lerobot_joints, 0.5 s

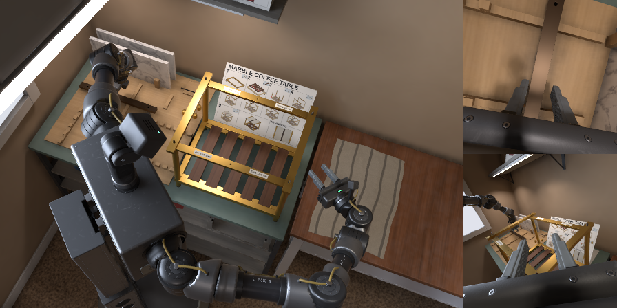R joints 93 43 -116 79 19 53 -89, 625 -150 526, 1 99 -14, 100 -1 -1, 40. L joints 51 66 -121 46 -36 12 38, 239 795 81, -19 24 -95, 77 64 1, 38. Torso joints 925. Base. Camera -25 -571 1849, 28 40 -87, 87 -49 5
{"right_j1.pos": 92.7, "right_j2.pos": 42.8, "right_j3.pos": -116.4, "right_j4.pos": 78.8, "right_j5.pos": 19.4, "right_j6.pos": 52.8, "right_j7.pos": -89.1, "right_grip.pos": 36, "left_j1.pos": 50.8, "left_j2.pos": 66.1, "left_j3.pos": -121.4, "left_j4.pos": 46.4, "left_j5.pos": -35.7, "left_j6.pos": 11.6, "left_j7.pos": 38.3, "left_grip.pos": 34, "t1.pos": 924.5, "forward.pos": 0.0, "left.pos": 0.0, "turn_left.pos": 0.0}

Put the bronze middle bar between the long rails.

{"right_j1.pos": 92.7, "right_j2.pos": 42.8, "right_j3.pos": -116.4, "right_j4.pos": 78.9, "right_j5.pos": 19.5, "right_j6.pos": 52.8, "right_j7.pos": -89.1, "right_grip.pos": 36, "left_j1.pos": 39.7, "left_j2.pos": 55.5, "left_j3.pos": -120.7, "left_j4.pos": 27.8, "left_j5.pos": -30.0, "left_j6.pos": 21.6, "left_j7.pos": 41.2, "left_grip.pos": 34, "t1.pos": 924.6, "forward.pos": -0.1, "left.pos": 0.0, "turn_left.pos": 0.0}
